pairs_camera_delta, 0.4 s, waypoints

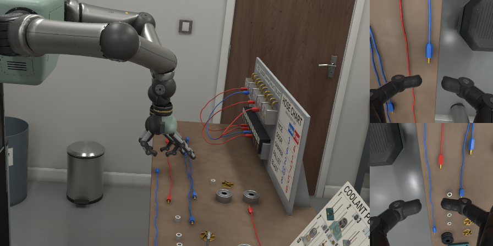R -77 108 1554, -5 94 33, 100 3 5, 25, tips 0 -23 129, 23 100 132, 0 21 130, -23 103 129. L -108 108 1829, -5 93 35, -100 -5 -1, 26, tips 0 23 129, 23 -102 129, 0 -20 130, -23 -102 129. Base. Camera 818, 9 -94 -34

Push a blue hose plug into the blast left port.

R: position x=+1 y=+0 z=+1 rotation rx=+0.1 ry=-0.1 rz=-0.2 grip=+1 thumb thumb_x=+0 thumb_y=+0 thumb_z=+0 index index_x=+0 index_y=+4 index_z=-4 middle middle_x=+0 middle_y=+1 middle_z=+0 ring ring_x=+0 ring_y=+0 ring_z=+1 | L: position x=+7 y=+56 z=-4 rotation rx=-0.1 ry=-1.7 rz=-0.4 thumb thumb_x=+0 thumb_y=+0 thumb_z=+0 index index_x=+0 index_y=+0 index_z=+0 middle middle_x=+0 middle_y=+0 middle_z=+0 ring ring_x=+0 ring_y=+1 ring_z=+1 | base forward=+0 left=+0 turn_left=+0.0
